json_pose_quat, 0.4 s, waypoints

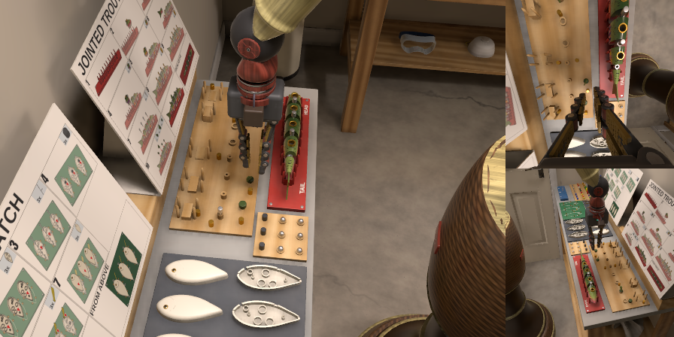R 567 -18 103, -1 0 -100, -98 -18 1, 17. Base. Camera 396 633 852, 17 -63 -76, -96 -28 2
{"arm": {"position": [0.567, -0.018, 0.103], "rotation": [0.002, 0.770, -0.638, -0.006], "gripper": 0.017}, "base": [0.000, 0.000, 0.000]}

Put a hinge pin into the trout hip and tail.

{"arm": {"position": [0.605, 0.070, 0.075], "rotation": [0.000, 0.770, -0.638, -0.002]}}
